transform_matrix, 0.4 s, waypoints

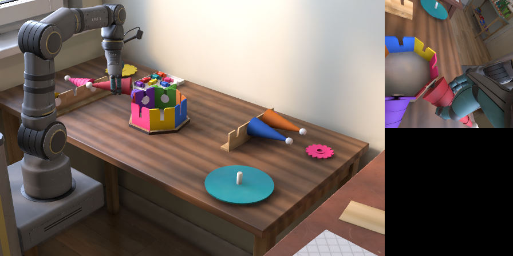R 383 48 118, 29 24 -93, -73 -58 -38, 35, tips 13 15 104, 18 64 105, 3 62 105. Base. Camera -740 -1191 844, 68 57 -46, 65 -76 1
matrix: 0.622 -0.726 0.293 0.383 -0.783 -0.575 0.237 0.048 -0.004 -0.377 -0.926 0.118; gripper: 0.035; thumb: 0.013 0.015 0.104; index: 0.018 0.064 0.105; middle: 0.003 0.062 0.105
base: 0.000 0.000 0.000

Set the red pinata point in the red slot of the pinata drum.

matrix: 0.627 -0.718 0.303 0.385 -0.779 -0.587 0.221 0.042 0.019 -0.374 -0.927 0.097; gripper: 0.020; thumb: 0.015 0.036 0.099; index: 0.017 0.050 0.102; middle: 0.003 0.054 0.103
